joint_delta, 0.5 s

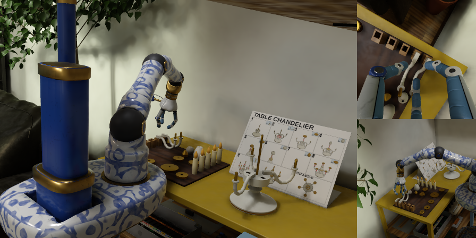R joints -30 55 -7 57 21 64 20, 603 339 128, 0 25 -97, 100 -3 -1, 42, tips 0 -29 146, 25 15 146, -25 14 146. Torso joints 508. Base. Camera -631 -772 582, 75 62 -25, 65 -76 7

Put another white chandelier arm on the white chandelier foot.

R492530490495521477468499t500500500i500500500m500500500 T501 B500500500
